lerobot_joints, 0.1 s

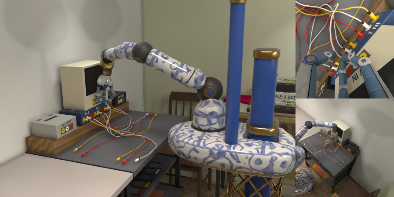R joints -13 58 -54 63 52 71 -40, 677 -122 172, 17 2 -99, 98 6 17, 17, tips 0 -34 147, 7 -3 143, -7 -3 143. Torso joints 543. Base. Camera -211 1329 608, 38 -89 -25, -92 -39 -2
{"j1.pos": -12.8, "j2.pos": 58.5, "j3.pos": -54.5, "j4.pos": 63.0, "j5.pos": 51.7, "j6.pos": 71.1, "j7.pos": -40.4, "grip.pos": 12, "thumb_x.pos": 0.0, "thumb_y.pos": -34.4, "thumb_z.pos": 146.9, "index_x.pos": 6.6, "index_y.pos": -3.0, "index_z.pos": 142.6, "middle_x.pos": -6.5, "middle_y.pos": -3.2, "middle_z.pos": 142.6, "t1.pos": 542.6, "forward.pos": 0.0, "left.pos": 0.0, "turn_left.pos": 0.0}

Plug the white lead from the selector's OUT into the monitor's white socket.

{"j1.pos": -15.1, "j2.pos": 56.2, "j3.pos": -54.6, "j4.pos": 69.3, "j5.pos": 55.1, "j6.pos": 64.1, "j7.pos": -42.9, "grip.pos": 10, "thumb_x.pos": 0.0, "thumb_y.pos": -34.0, "thumb_z.pos": 146.2, "index_x.pos": -5.6, "index_y.pos": -2.1, "index_z.pos": 136.5, "middle_x.pos": 5.0, "middle_y.pos": -2.2, "middle_z.pos": 136.8, "t1.pos": 543.3, "forward.pos": 0.1, "left.pos": 0.0, "turn_left.pos": 0.0}
